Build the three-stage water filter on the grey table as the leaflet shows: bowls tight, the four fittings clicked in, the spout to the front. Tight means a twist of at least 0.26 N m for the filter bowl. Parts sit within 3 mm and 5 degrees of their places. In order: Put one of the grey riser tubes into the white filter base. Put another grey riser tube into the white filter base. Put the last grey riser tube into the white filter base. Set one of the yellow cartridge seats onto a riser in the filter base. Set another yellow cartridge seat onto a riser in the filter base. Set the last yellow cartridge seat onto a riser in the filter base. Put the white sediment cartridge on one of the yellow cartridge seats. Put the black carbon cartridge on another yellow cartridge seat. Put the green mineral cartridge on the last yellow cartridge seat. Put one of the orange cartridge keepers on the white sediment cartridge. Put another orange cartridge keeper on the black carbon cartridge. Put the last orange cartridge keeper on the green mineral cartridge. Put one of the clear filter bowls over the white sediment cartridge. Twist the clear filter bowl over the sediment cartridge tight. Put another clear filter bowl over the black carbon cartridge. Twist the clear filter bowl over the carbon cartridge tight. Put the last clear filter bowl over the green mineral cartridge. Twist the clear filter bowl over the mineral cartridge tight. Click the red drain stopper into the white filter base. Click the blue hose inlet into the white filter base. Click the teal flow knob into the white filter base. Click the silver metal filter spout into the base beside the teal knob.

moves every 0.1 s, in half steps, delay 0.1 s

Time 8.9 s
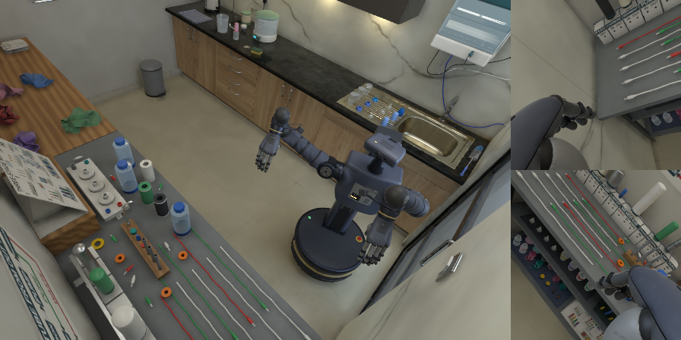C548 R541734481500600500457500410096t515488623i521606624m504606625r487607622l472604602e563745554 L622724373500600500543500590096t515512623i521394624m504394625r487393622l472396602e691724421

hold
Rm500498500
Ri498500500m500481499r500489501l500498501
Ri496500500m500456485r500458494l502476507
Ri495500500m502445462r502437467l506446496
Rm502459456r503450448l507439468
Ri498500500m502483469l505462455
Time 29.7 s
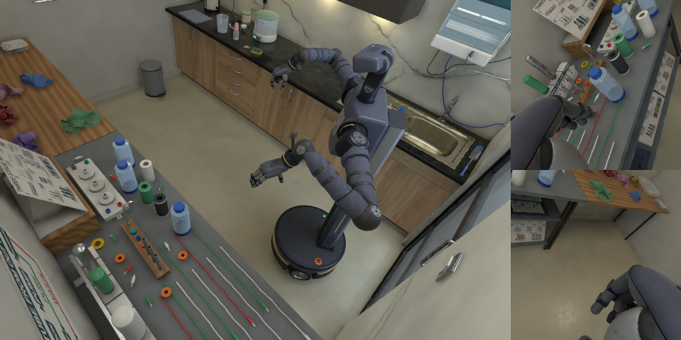C548 R554712603500600499401500512015t515525624i515568625m506543574r490540566l479539560e636682654 L534715435500600500600500506096t515512623i521394624m504394625r487393622l472396602e613691382

R500504490502496500500e492498498
Re500498500
hold
hold
hold
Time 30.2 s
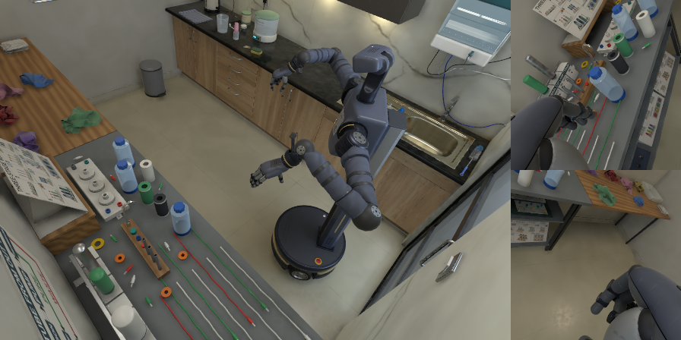C548 R554712602500600500401500511015t515525624i515568625m506543574r490540566l479539560e636682654 L534715435500600500600500506096t515512623i521394624m504394625r487393622l472396602e613691382

hold
B503500504
B510500511
B518500521
R492502498 B525501531
L492504500 B532501541
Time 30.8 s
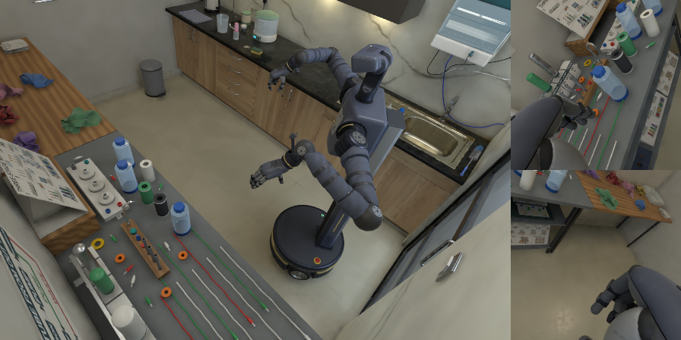C548 R546712599500600500400500507015t515525624i515568625m506543574r490540566l479539560e621682654 L533715432500600500599500510096t515512623i521394624m504394625r487393622l472396602e613691382

B540502548
R496500498 L498502496 B546502554
B551503561
B556504566
L498502498 B561504571
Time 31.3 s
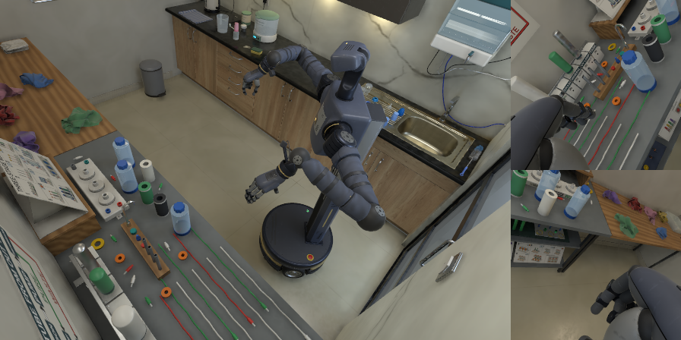C548 R505712580500600500401500486015t515525624i515568625m506543574r490540566l479539560e564682649 L528715414500600500595500531096t515512623i521394624m504394625r487393622l472396602e618691382

B564504573
B566505577
R500500496 B567505580
L502500496 B568505579
B568505577
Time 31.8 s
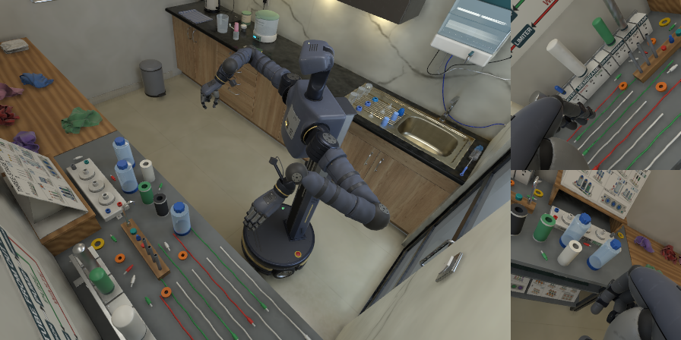C548 R452712534500600500411500455015t515525624i515568625m506543574r490540566l479539560e492682622 L526715384500600500580500560096t515512623i521394624m504394625r487393622l472396602e622691383

L502500498 B566505576
B563505574
B560505569
B556504563
B550503557
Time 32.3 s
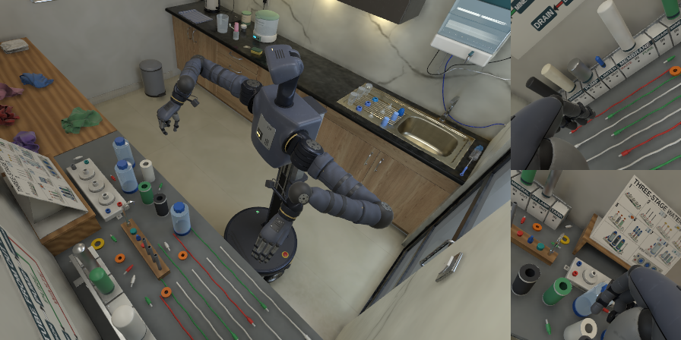C548 R422713487500600500425500433015t515525624i515568625m506543574r490540566l479539560e434682579 L532715362500600500562500578096t515512623i521394624m504394625r487393622l472396602e625691385

B545503551
B539503545
L502498502 B532502536
R504498504 B524502526
L502498504 B516501517
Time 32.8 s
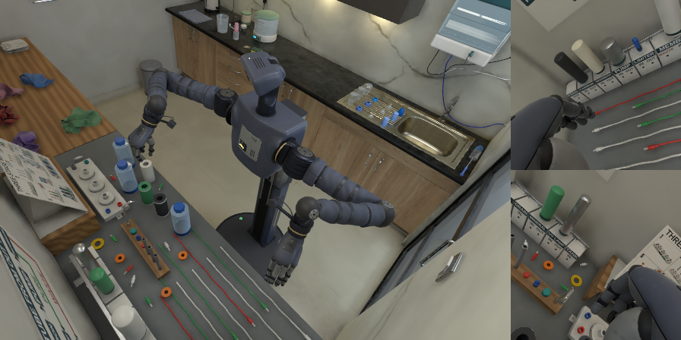C548 R409713451500600500438500421015t515525624i515568625m506543574r490540566l479539560e406682547 L539715347500600500547500588096t515512623i521394624m504394625r487393622l472396602e627691386

R502498508 L500498506 B508501509
hold
hold
hold
hold
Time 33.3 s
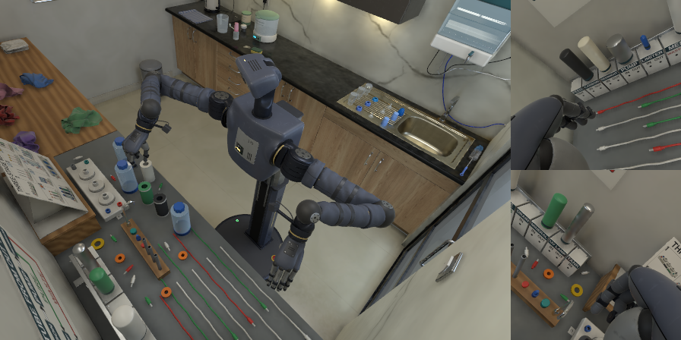C548 R407712448500600500440500420015t515525624i515568625m506543574r490540566l479539560e404682544 L540715346500600500545500589096t515512623i521394624m504394625r487393622l472396602e626691386

hold
L500500498
hold
hold
hold
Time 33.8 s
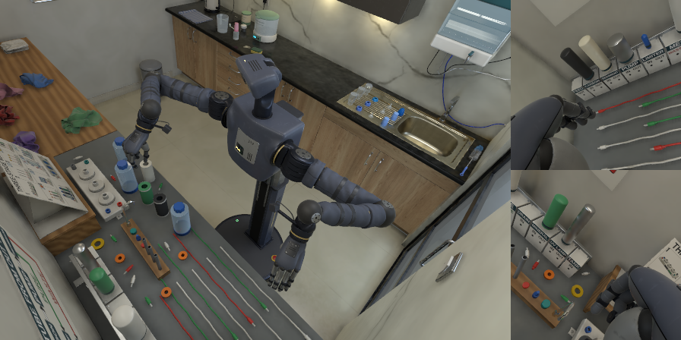C548 R407712447500600500440500420015t515525624i515568625m506543574r490540566l479539560e404682544 L540715345500600500545500589096t515512623i521394624m504394625r487393622l472396602e627691386

hold
R500514480 B500500500
R500532460500502500500
R500550438
R502562422500502500500
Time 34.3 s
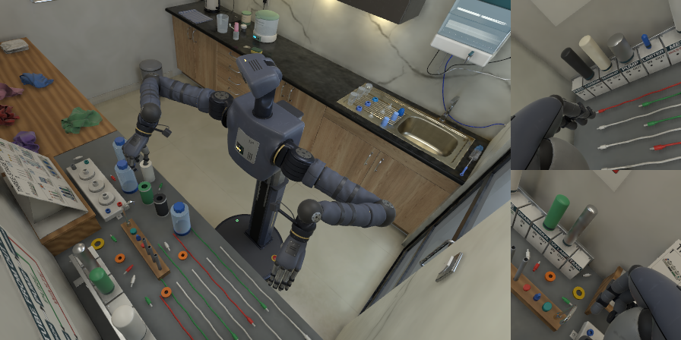C548 R408717441500600500440500420015t515525624i515568625m506543574r490540566l479539560e401684536 L541715346500600500545500589096t515512623i521394624m504394625r487393622l472396602e627691386

R504568414500504500500
R506570414
R508568414498504502500
R510566414e500528410
R512568414498502500500e506526410
